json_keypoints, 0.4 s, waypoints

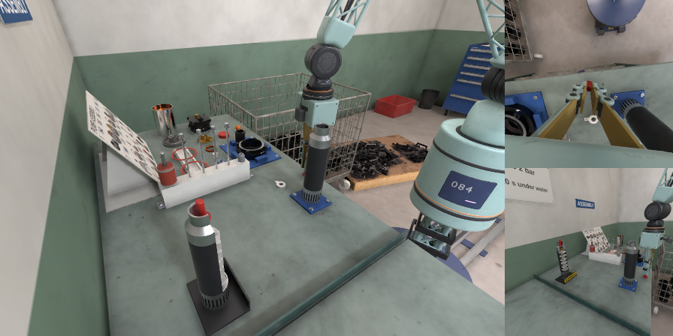R 439 -467 54, 0 0 -100, 57 82 0, 12. Base. Camera 1116 -163 508, -64 -53 -55, -63 78 -1
{"arm": {"points": [438.8, -466.7, 173.8, 430.1, -479.8, 53.8, 448.1, -453.7, 53.9]}, "base": [0.0, 0.0, 0.000]}

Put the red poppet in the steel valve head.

{"arm": {"points": [438.8, -466.9, 191.2, 431.5, -477.8, 71.2, 446.8, -455.8, 71.2]}, "base": [-0.1, 0.1, 0.000]}
